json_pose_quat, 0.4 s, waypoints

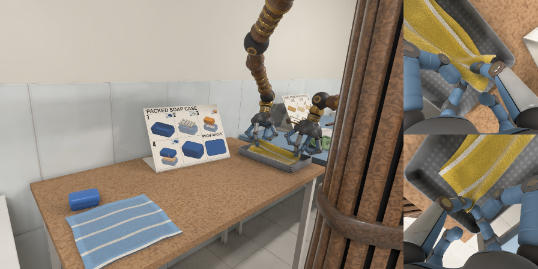R 545 99 877, -2 25 -97, 76 -63 -17, 3, tips 0 -11 179, 34 0 132, 2 11 179, -34 0 132. L 649 287 880, -43 11 -90, -70 58 41, 3, tips 0 12 179, 34 0 132, -1 -11 178, -34 0 132. Base. Camera -703 413 1292, 95 14 -27, 16 -99 4
{"right": {"position": [0.545, 0.099, 0.877], "rotation": [0.117, -0.901, -0.414, -0.044], "gripper": 0.003, "thumb": [0.000, -0.011, 0.179], "index": [0.034, 0.000, 0.132], "middle": [0.002, 0.011, 0.179], "ring": [-0.034, 0.000, 0.132]}, "left": {"position": [0.649, 0.287, 0.880], "rotation": [0.172, 0.431, -0.874, -0.148], "gripper": 0.003, "thumb": [0.000, 0.012, 0.179], "index": [0.034, 0.000, 0.132], "middle": [-0.001, -0.011, 0.178], "ring": [-0.034, 0.000, 0.132]}, "base": [0.000, 0.000, 0.000]}

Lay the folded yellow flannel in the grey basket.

{"right": {"gripper": 0.032, "thumb": [0.000, -0.032, 0.181], "middle": [0.000, 0.023, 0.179], "ring": [-0.035, 0.000, 0.132]}, "left": {"position": [0.650, 0.286, 0.880], "gripper": 0.000, "thumb": [0.000, 0.007, 0.177], "middle": [0.000, -0.003, 0.174]}}
